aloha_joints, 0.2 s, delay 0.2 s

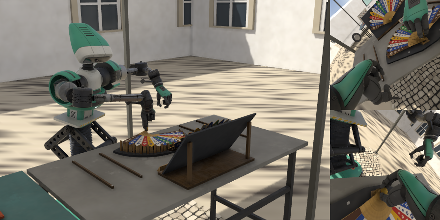R joints 104 38 -99 91 129 -69 -72, 468 -52 81, -1 0 -100, -44 90 0, 13, tips 15 34 124, 23 58 125, 7 65 125, -10 41 57, -22 41 52. L joints 93 79 -79 132 72 -62 33, 456 202 121, 0 0 -100, -91 41 0, 17, tips 17 -24 107, 17 -69 108, 7 -43 74, -10 -40 66, -21 -39 60. Torso joints 204. Base. Camera 1425 -1797 757, -41 87 -28, 90 43 -1
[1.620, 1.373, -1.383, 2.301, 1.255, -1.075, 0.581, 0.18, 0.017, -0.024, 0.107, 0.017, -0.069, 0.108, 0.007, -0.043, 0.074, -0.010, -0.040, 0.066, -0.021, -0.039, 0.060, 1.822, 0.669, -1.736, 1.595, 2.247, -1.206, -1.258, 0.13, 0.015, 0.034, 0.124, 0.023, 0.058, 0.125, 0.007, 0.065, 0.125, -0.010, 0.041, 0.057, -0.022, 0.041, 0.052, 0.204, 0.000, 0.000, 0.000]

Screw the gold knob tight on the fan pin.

[1.621, 1.374, -1.383, 2.301, 1.255, -1.075, 0.581, 0.18, 0.017, -0.024, 0.107, 0.017, -0.070, 0.108, 0.007, -0.043, 0.074, -0.010, -0.040, 0.066, -0.021, -0.039, 0.060, 1.957, 0.830, -1.881, 1.892, 1.972, -0.799, -0.516, 0.00, 0.015, 0.046, 0.120, 0.023, 0.056, 0.123, 0.006, 0.055, 0.121, -0.011, 0.042, 0.056, -0.022, 0.042, 0.051, 0.204, 0.000, 0.000, 0.000]
